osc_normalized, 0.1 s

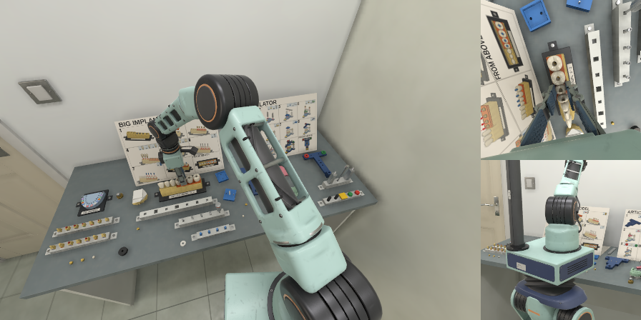R 496 370 80, 0 0 -100, -96 -27 0, 25. Base. Camera -2 132 742, 67 -2 -74, -3 -100 0

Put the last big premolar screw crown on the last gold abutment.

[-0.001, 0.005, 0.008, 0.000, 0.000, 0.000, 1.00, 0.000, 0.000, 0.000]
